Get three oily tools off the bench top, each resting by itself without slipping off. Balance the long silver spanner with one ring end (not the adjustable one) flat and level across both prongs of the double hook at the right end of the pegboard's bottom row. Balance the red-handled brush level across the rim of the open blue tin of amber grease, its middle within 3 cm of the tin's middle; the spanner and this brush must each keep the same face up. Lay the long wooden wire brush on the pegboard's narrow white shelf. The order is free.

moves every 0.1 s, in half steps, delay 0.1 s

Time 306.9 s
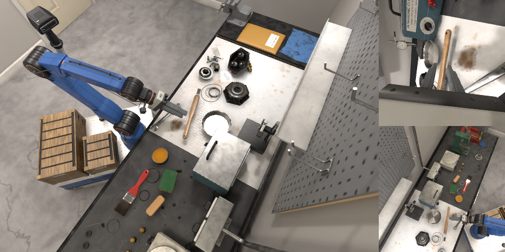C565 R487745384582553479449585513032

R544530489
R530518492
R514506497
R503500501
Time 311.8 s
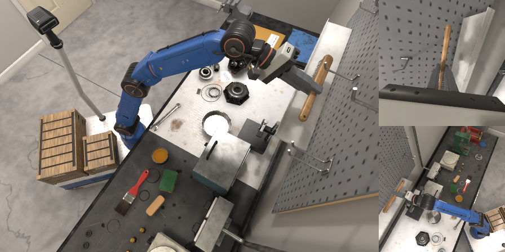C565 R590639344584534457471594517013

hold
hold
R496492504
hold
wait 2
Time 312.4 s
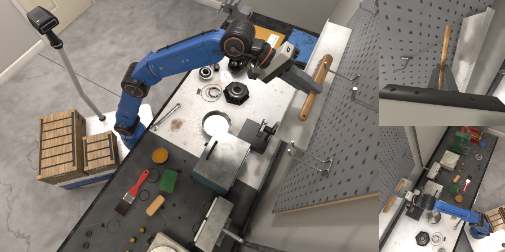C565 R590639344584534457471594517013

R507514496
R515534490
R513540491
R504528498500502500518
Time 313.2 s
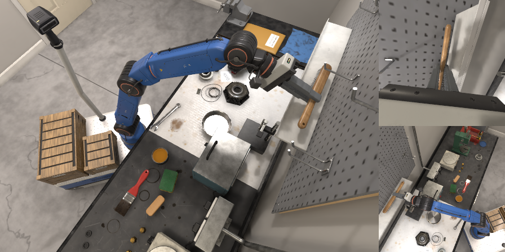C565 R593648342583534457471594517019

hold
hold
hold
hold
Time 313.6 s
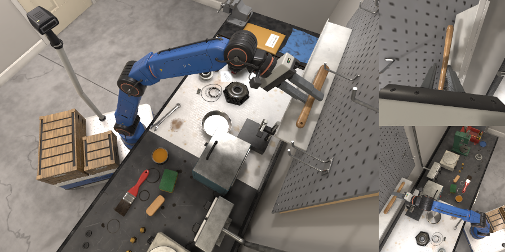C565 R593648342583534457471594517031

hold
R479496513
R461492524
R441476534
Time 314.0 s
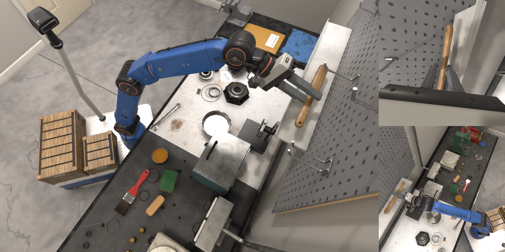C565 R591648344584534457471594517031

R434470538503498501500
R416470542508498503500
R402480540513496507500
R393502536519496511500
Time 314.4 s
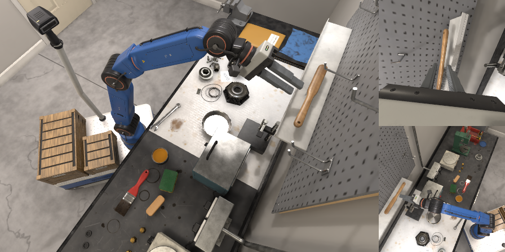C565 R575643352584536459470593520031

R392524529523494515500
R391538528526494516500
R391544523524494517500
R393548522524496517500
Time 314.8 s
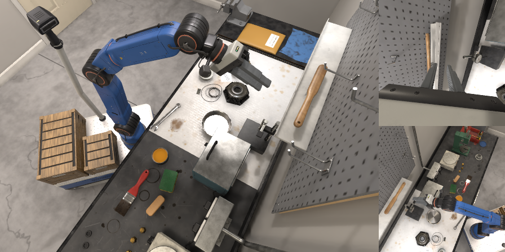C565 R553649358581550469461586534031

R396552520524496517500
R396554520524496517500
R396556520522496518500
R397558518522496518500
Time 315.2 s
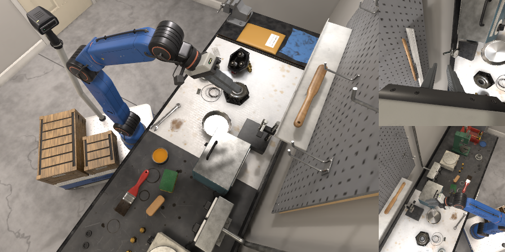C565 R531662362576562481451574546031

R399560517522498518503
R399560517522498518500
R400562519520498517500
R402564518521498516500
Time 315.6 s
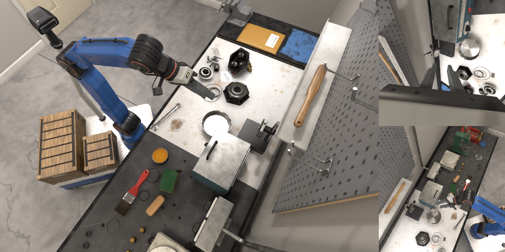C565 R508677366568574495441558557034

R402564518521498516500
R403564517521498516500
R404566519521498516500
R407568520521498516500
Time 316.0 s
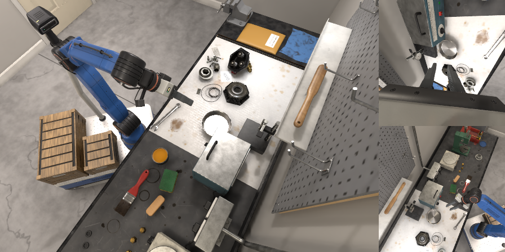C565 R490690370561579507436544563034

R409570519521498516500
R411572518521498516500
R411574520521500516500
R417576521523500515500
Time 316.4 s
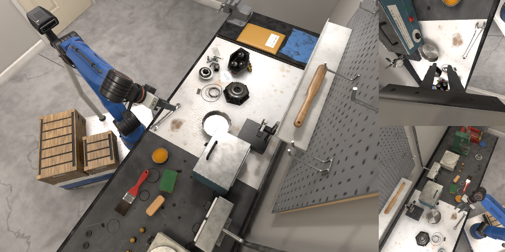C565 R471706374553582521432527568034

R419578522525498514500
R427584523527496513500
R438586524526498512500
R462584523520498508500
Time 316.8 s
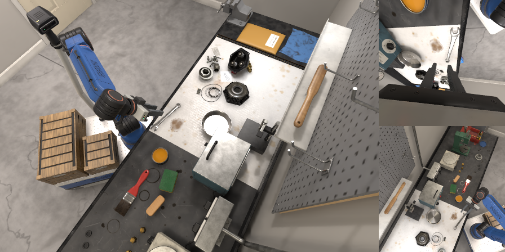C565 R455724379546581537429508570034

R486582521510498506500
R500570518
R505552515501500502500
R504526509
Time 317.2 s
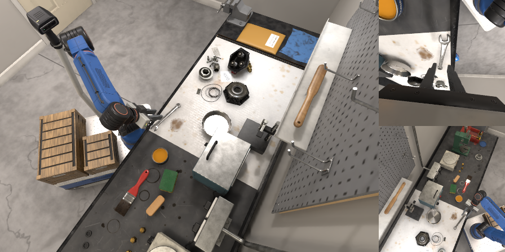C565 R453740384543579544429500570034

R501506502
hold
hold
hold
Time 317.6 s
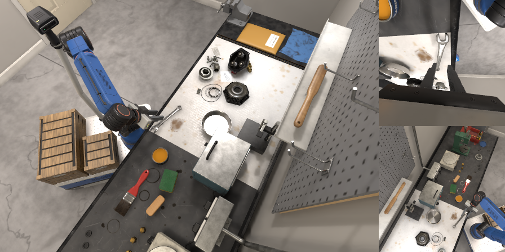C565 R454743384543579544429500570034

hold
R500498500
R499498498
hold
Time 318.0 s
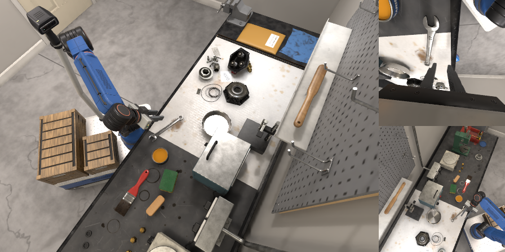C565 R454743384543579544429500570034

hold
R498498501
hold
R502500490500502500500
R506504472500508500500
R514514453502514499500
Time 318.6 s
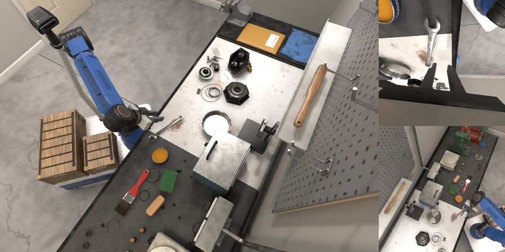C565 R455744381544579543430500572034

R521524438501520497500
R522532449501516497500
R517540480
R513538504500504500500
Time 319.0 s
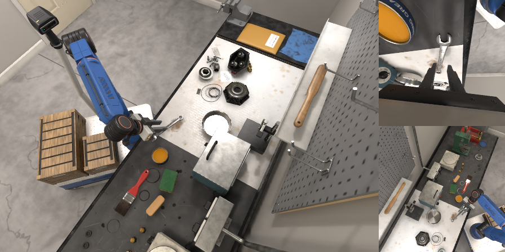C565 R459750372549578539438500578034

R510528511
R506514508
hold
hold
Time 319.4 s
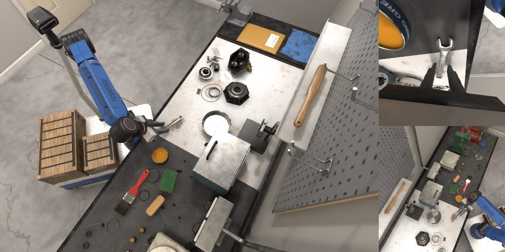C565 R461756373549578539439500579034

hold
R498496501500500500466
hold
hold
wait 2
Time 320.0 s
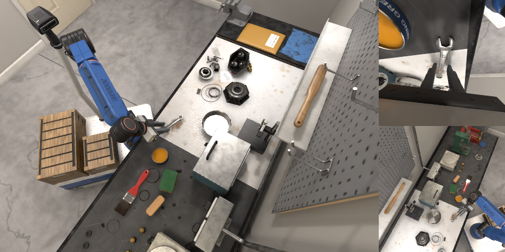C565 R461755373549578539439500579017

hold
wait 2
R497472499
R497446495499498498500
R496434470499492498500
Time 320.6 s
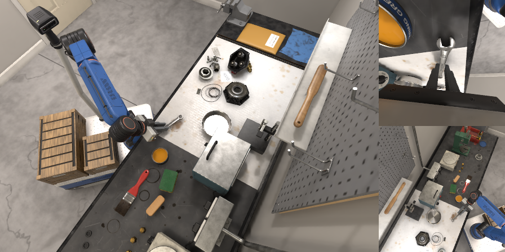C565 R461752373549578539439500579017

R497440441500488500500
R496464415500484500500
R495486404500482500500
R496498402502480499500
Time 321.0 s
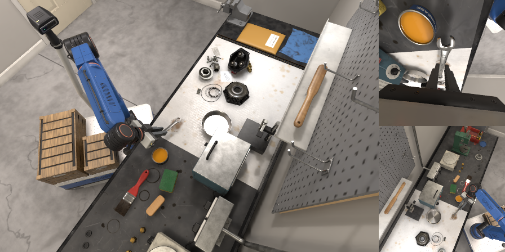C565 R460743356545578543430500572017

R496500406500482500500
R494500425500486500500
R494498447500490500500
R496498473499494498500
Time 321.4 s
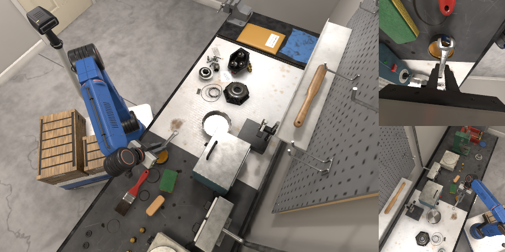C565 R459743341540578548423499564017

R498496492
hold
hold
hold
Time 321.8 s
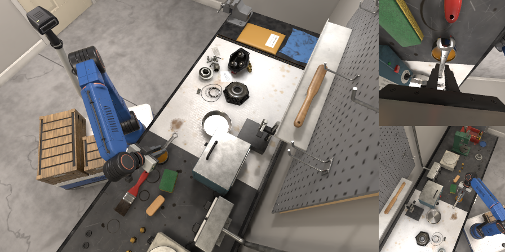C565 R459743339539578549422500563017

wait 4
R494504501500488500500
R489512501500478500500
R490518498500480500500
R493520499500488500514
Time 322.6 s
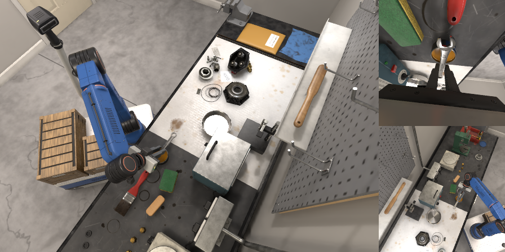C565 R458746339534578552416500555017

R496512500500494500500
hold
hold
hold
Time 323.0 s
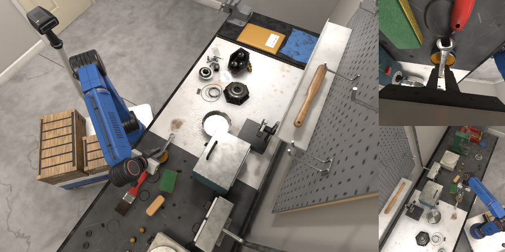C565 R458748338532578554414500551017

hold
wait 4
R496498500
hold
hold
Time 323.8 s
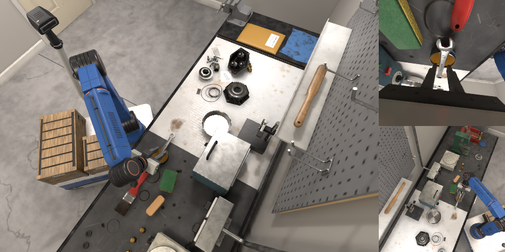C565 R458749338532578554414500551031

R498496501
hold
R498492501
R496472497
R495452494496500497500
R496446496485504487500
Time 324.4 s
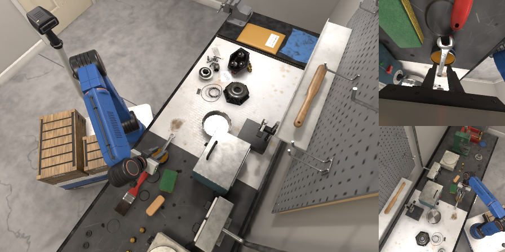C565 R457744337532578553414501551031

R496454502472510476500
R498466510462512468500
R501480515455514464497
R503490519453514463500
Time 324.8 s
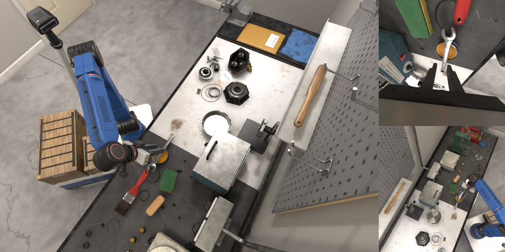C565 R457737338549580533420527553031

R500496522451516464500
R499504525452516466500
R497510526450516467500
R499522525452516470500
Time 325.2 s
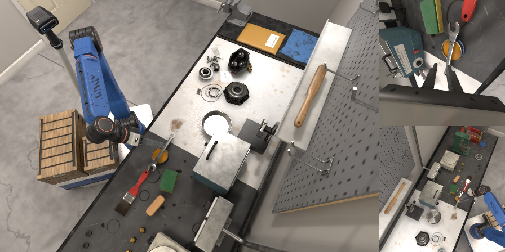C565 R458738343573568496440567543028

R496532524456516475500
R494532519467512483500
R494524514479510488500
R495512507488506495500
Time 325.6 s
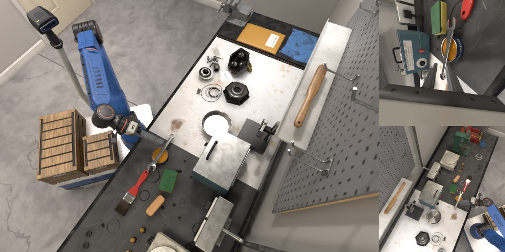C565 R458745348580553473454584528028

hold
R499498498500500500500
hold
hold
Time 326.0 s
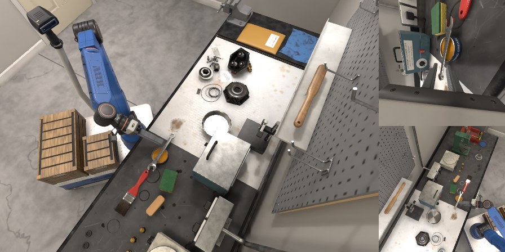C565 R457745348581552472455585527028

hold
R498496501
R508504498
R528518493500498500500
R539526489
R539524489
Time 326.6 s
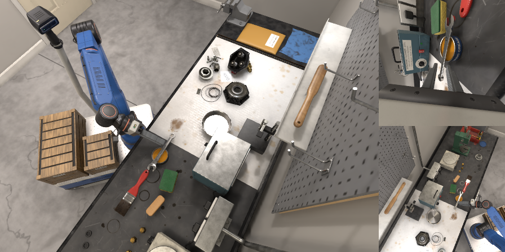C565 R460747347581552472454585527028

R525516492
R509506496
R500498500
hold
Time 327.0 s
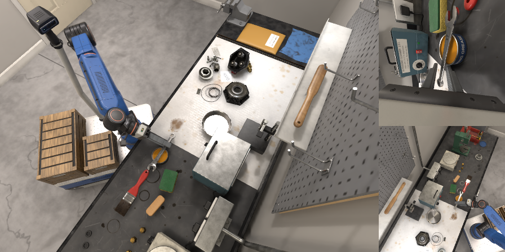C565 R466752345581552473454585527028

hold
R497496499500500500472
hold
hold
hold
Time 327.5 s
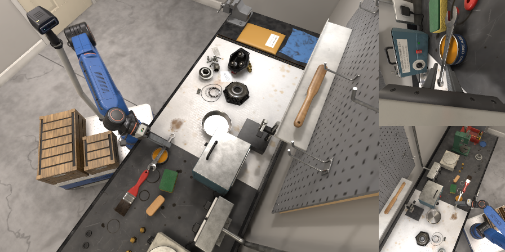C565 R466751345581552472454585527005

hold
hold
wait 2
R498470501
R502440499
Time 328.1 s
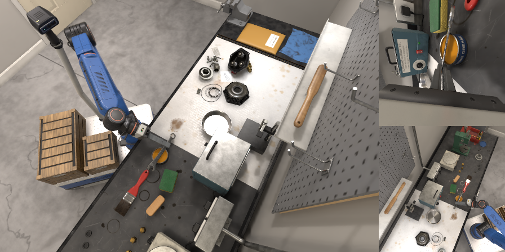C565 R466749345581552472454585527005

R507412496498498496500
R514394493496498493500
R522386487496500491500
R530388485496498491500
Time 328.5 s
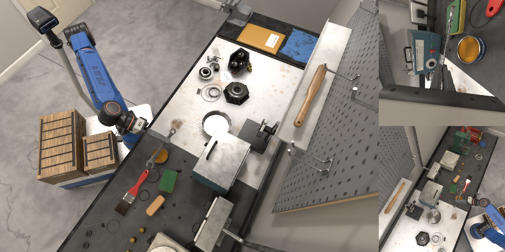C565 R469732344582550472456586526005

R534390483495498489500
R536390482495498489500
R538390483495498489500
R542394481495498489500
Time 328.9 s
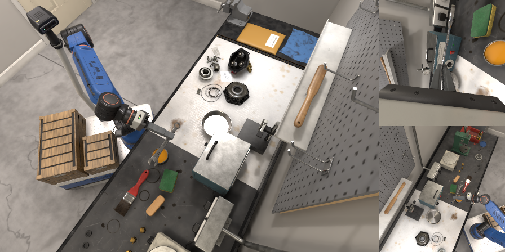C565 R476709341585544472461589522005

R542394481494500487500
R544394480494500487500
R545392482493500490500
R546394479493498490500
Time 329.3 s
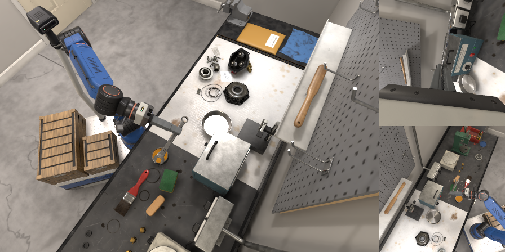C565 R486687336588537470467593519005

R547396481494498487500
R548396480494500487500
R548396480494500487500
R550396479494500487500
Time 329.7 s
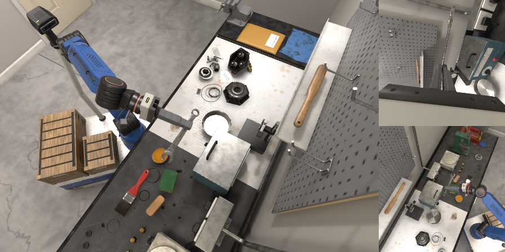C565 R497666332590530469473595515005

R550398479494500487500
R553398480492500488500
R552398479492500488500
R554400478494500487500
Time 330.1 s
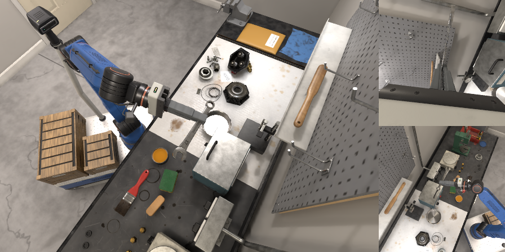C565 R508645327592522468480597510005

R555402477493502486500
R560402477493502486500
R561404474492500484500
R564408472492500484500
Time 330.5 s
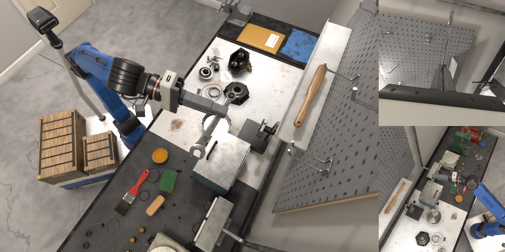C565 R523623320593512466489599506005

R567412469492502484500
R571420467493502486500
R576436460495502489500
R581454455496502491500
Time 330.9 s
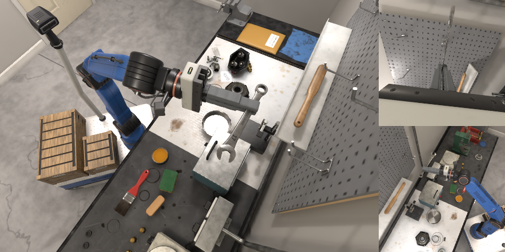C565 R536608314594503465497600502005

R571472462
R549484473
R522488487
hold
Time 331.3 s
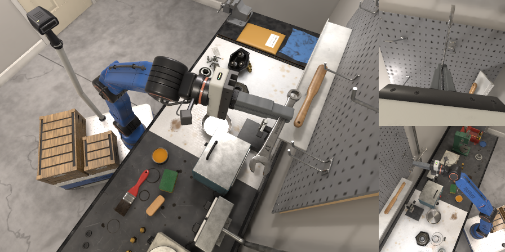C565 R550604306593500464500600501005

hold
hold
hold
R496496502
R506496495
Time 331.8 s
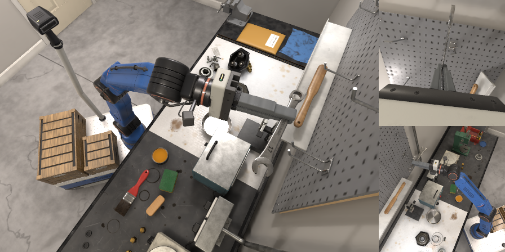C565 R550604306593500464500600500005

R527498482
R548506467
R561510456
R553516462
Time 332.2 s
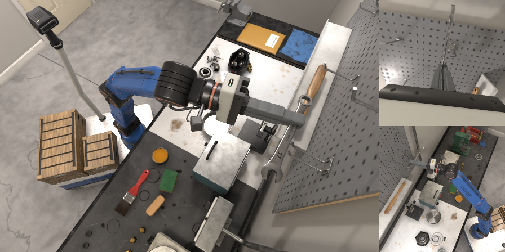C565 R557605301593501464500600501005

R535528476
R512526492
R502522499
R498512501
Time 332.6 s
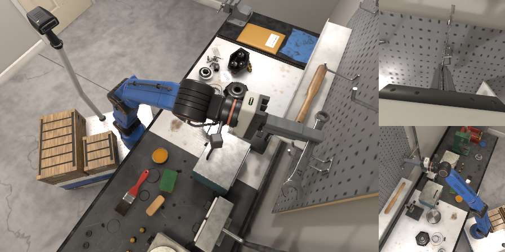C565 R565611296593500464501600500005

hold
R496498500
R496498500500500500500
hold
